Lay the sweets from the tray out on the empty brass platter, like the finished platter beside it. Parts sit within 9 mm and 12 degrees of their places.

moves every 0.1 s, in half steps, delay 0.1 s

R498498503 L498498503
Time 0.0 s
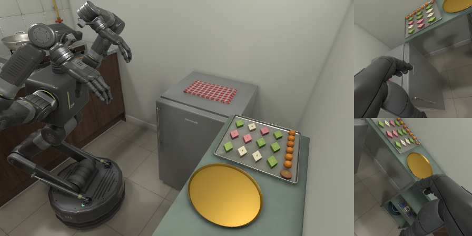C535 R424590413500600500599500484096t515488623i521606624m504606625r487607622l472604602e353592379 L424587498500600500401500516096t515512623i521394624m504394625r487393622l472396602e405564577

Lm500502500
Li498500500m500519499r500511501l500502501
Li496500500m500544485r500542494l502524507
Li495500500m502556462r502564467l506554496
Lm502543456r503552448l507562468
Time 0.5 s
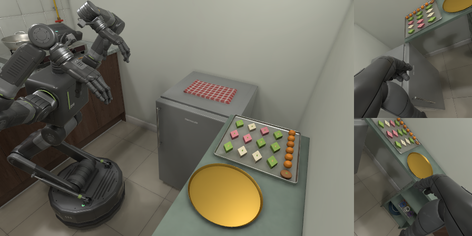C535 R424591413500600500599500484096t515488623i521606624m504606625r487607622l472604602e353592379 L424587498500600500401500516087t515512623i518395624m504426618r487421621l473409608e405564577

Li498500500m502519468r502525453l504539454
Lr501504475l501512464
Lm500501494l500500485
Li500501500m500500495r500500497l501500494
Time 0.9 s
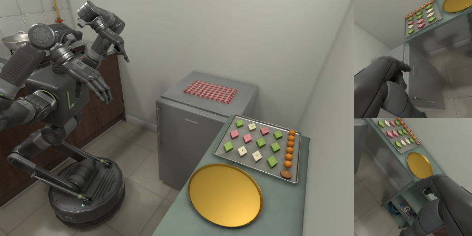C535 R424591413500600500599500484096t515488623i521606624m504606625r487607622l472604602e353592379 L424587498500600500401500516072t515512623i516395624m506456579r490460568l478461564e405564577

L499492502t500494501i500506501
L498480503t500489501i500511501
L496478502t500488501i499514501
Lt500487500i500514500
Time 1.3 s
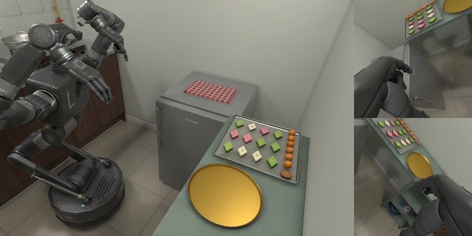C535 R424591413500600500599500484096t515488623i521606624m504606625r487607622l472604602e353592379 L424585498500600500401500516059t515504624i516404625m506456574r490460566l479461560e405564577

Lt500487500i500513500
Lt500487500i500512500
Lt500488500i500506500
Lt500495500i500505500
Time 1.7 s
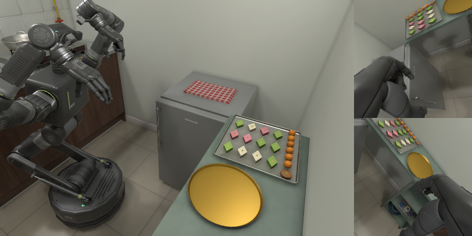C535 R424591413500600500599500484096t515488623i521606624m504606625r487607622l472604602e353592379 L423584498500600500401500516036t515489624i515420625m506456574r490460566l479461560e404563576

Lt500497500i500503500
L498496503t500498500
L497496505i500503500l500500499
L497496505t501490499i501511499m500500497r500499498l500500498
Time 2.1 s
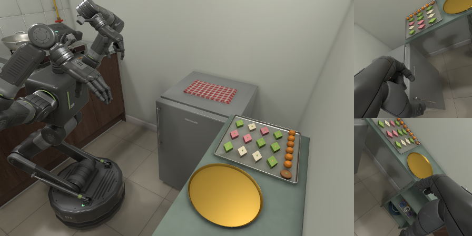C535 R424591413500600500599500484096t515488623i521606624m504606625r487607622l472604602e353592379 L424584498500600500401500516029t515484624i515423625m506456574r490460566l479461560e404563576

Lt500498500i500502500m501500500r500499500l500500499
Lt500501500i500498500m500500501
Lr500500501l500500501
R496494502 L498496503i499497500
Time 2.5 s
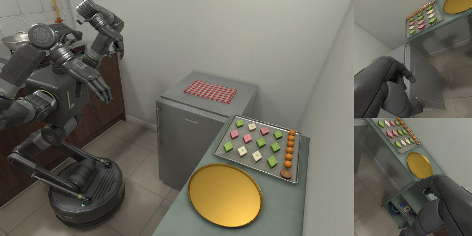C535 R424591413500600500599500484096t515488623i521606624m504606625r487607622l472604602e353592379 L423584498500600500401500516025t515481624i516426625m506457574r490459566l478461559e404563576

R496484502e510500499 L496486502e511500493
R494468503499500497500e520494498 L494470503499500497500e521494487
R494454503e523482500 L492454502e522484485
R494444503e520470505 L494444503e517476482
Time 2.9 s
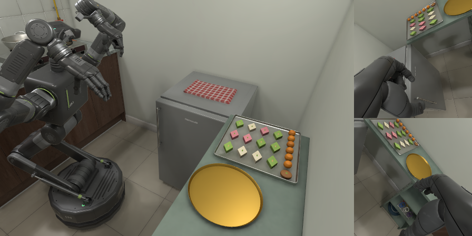C535 R423586413501600500599499484096t515488623i521606624m504606625r487607622l472604602e355592379 L423580498501600500401501516028t515483624i515424625m506456575r490460566l478461560e406563575

R495440504e518462508 L495442504e513472482
R498446503e514462508 L498448503e508470486
R501454503e509464505 L501456503e506470490
R502456501e504464505 L502458501e506470490
